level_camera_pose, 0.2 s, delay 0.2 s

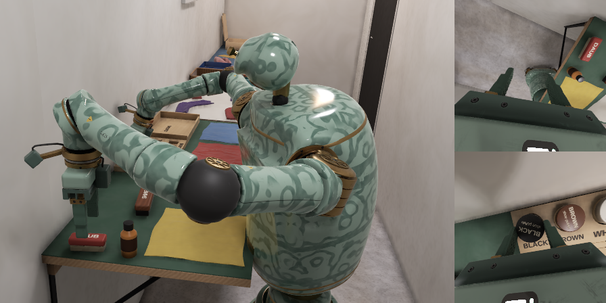R -308 614 1509, -35 94 3, 10 1 99, 54. L -240 456 765, 1 100 1, -1 -1 100, 67. Base. Camera 674, 2 36 93, 100 -6 0
R423654627465594503510501599054 L440614441501600501499499600067 B500500500

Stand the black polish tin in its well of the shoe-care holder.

R423656627465594503510501599049
